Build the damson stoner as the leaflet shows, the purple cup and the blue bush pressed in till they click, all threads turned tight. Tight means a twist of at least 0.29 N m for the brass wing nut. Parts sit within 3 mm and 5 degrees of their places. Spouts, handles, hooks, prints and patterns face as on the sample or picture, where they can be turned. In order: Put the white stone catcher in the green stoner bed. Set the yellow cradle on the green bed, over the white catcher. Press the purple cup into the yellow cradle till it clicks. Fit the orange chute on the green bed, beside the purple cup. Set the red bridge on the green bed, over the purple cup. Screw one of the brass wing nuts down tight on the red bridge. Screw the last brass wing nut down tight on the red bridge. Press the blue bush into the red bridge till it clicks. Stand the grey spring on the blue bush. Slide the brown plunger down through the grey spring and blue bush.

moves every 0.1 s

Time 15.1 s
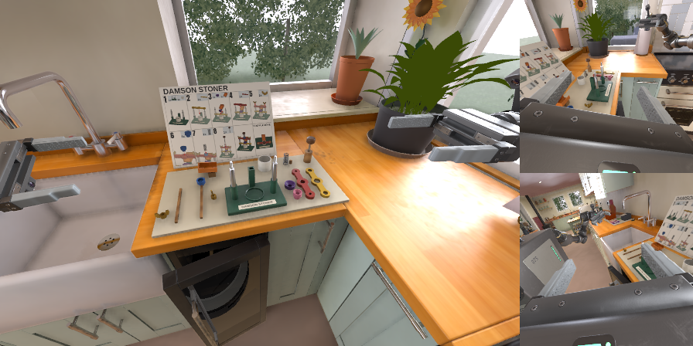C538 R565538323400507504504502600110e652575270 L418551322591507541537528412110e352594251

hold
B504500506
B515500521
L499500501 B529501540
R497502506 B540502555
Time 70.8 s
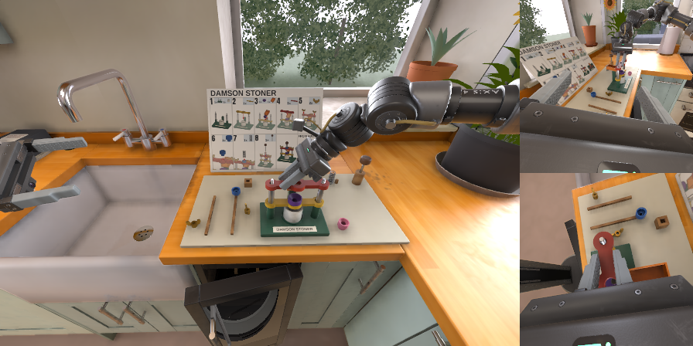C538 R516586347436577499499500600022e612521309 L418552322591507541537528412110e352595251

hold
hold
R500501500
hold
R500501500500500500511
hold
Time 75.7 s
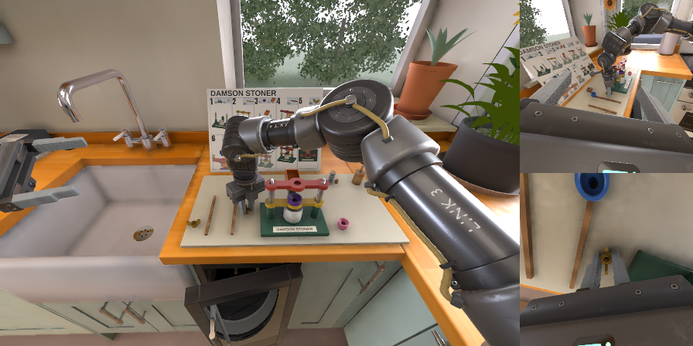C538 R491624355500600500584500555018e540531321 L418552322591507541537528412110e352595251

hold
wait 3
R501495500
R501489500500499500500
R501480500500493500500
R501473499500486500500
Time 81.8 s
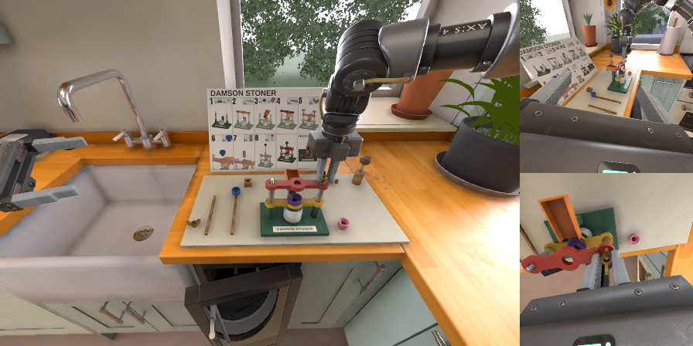C538 R545582348500600500600500497018e591500306 L418552322591507541537528412110e352595251

R499504499500562500500e500503502
R499504499500562500500e499501501
R499504499499562500500e500502502
R499504499499563500500e500503502
R499504499500563500500e500502502
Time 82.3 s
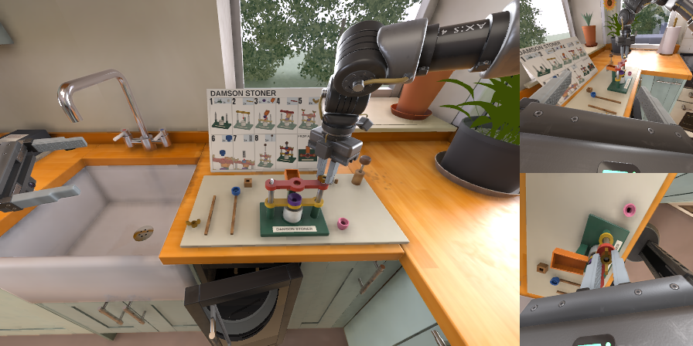C538 R545583348501600501560500420018e590500307 L418552322591507541537528412110e352595251

R499504499500563500500e501503502
R499504499500563500500e500501501
R499504500500563501500e500502501
R499504500500562501500e501502501
R499504500500560501500e500501501
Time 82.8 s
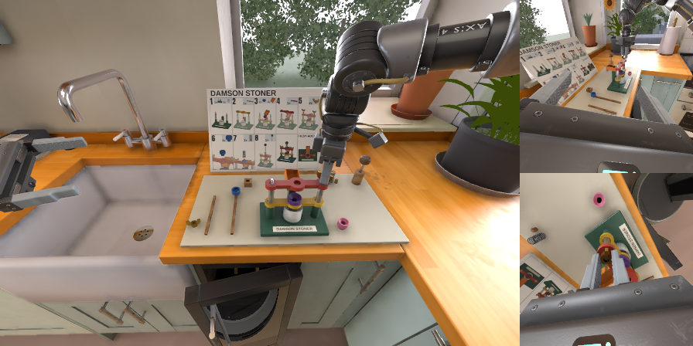C538 R545583348501600500455501411018e590500307 L418552322591507541537528412110e352595251

R499504500500553500500e500502501
R499504500499542500535e501503502
R499504500499527500500
hold
R499504500500493500500
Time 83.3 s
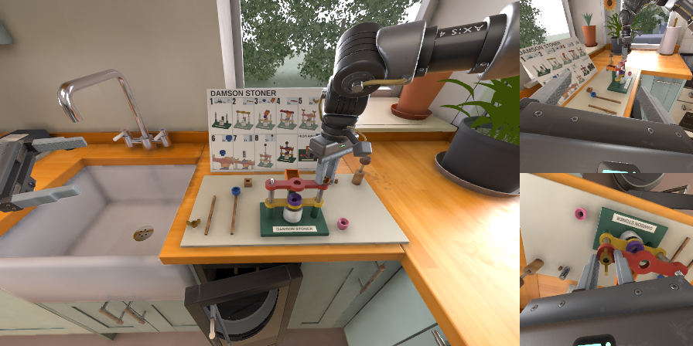C538 R545584347501600499412500452033e590501307 L418552322591507541537528412110e352595251

R500500500500474501500
R500499500500456501500
R501499500500445500500e496491494
R500500500500440500500
R500500500500438500500
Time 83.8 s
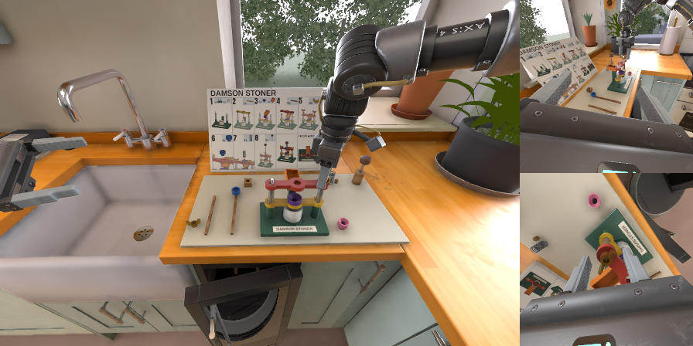C538 R545584347501600500453500412053e589499305 L418552322591507541537528412110e352595251

R499500500500437500500e494489493
R500500500500437500500e496493495
R501499499500437500500
R501500499499438500500e500499500
R501500500500437500500e501501501
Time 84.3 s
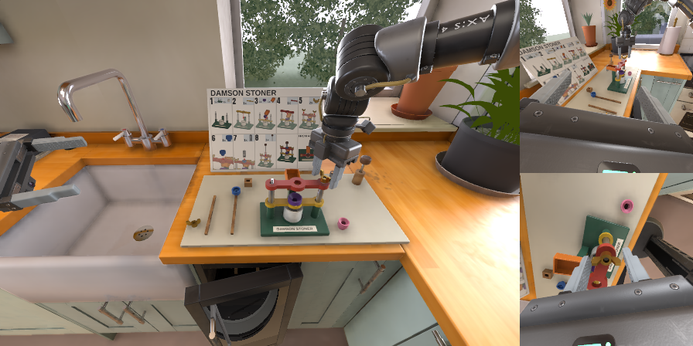C538 R545583347501600500559499419053e588495303 L418551322591507541537528412110e352595251

R500500500500438500500
R500500500500438500500e501502501
R500500500500438500500
R500500500500437500500e501501501
R501500500500437500500
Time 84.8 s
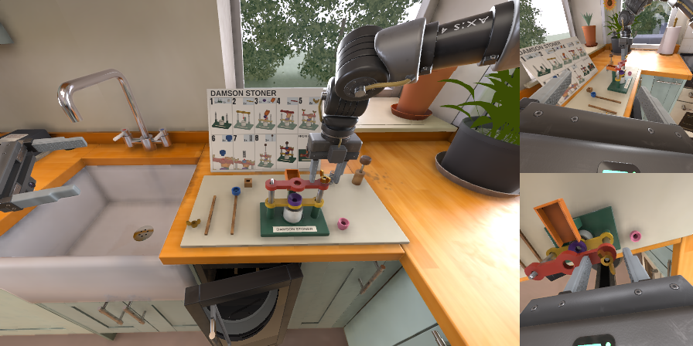C538 R545584347501600500600499497053e588496303 L418552322591507541537528412110e352595251

R500500500500437500500
R500500500499437500500e500501500
R500500500499438500500
R500500500499437500500e502503502
R500500500500438500500
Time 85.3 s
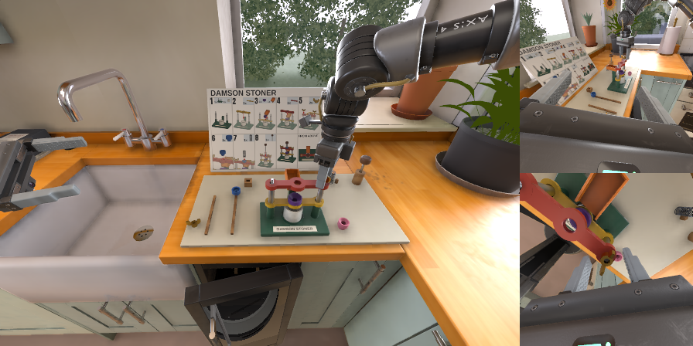C538 R545583347501600500546500589053e587495303 L418552322591507541537528412110e352595251

R500500499500439500500e501499500
R500500499500448500500e503502501
R500499500500459500483
R500500501500474500500
R501500501500485500500
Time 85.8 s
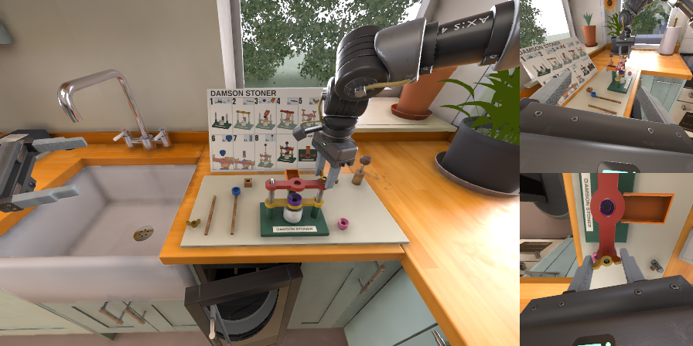C538 R545584347501600500471500596042e588496303 L418552322591507541537528412110e352595251

R500500500500494500500
hold
hold
hold
hold
R500500500500514500500
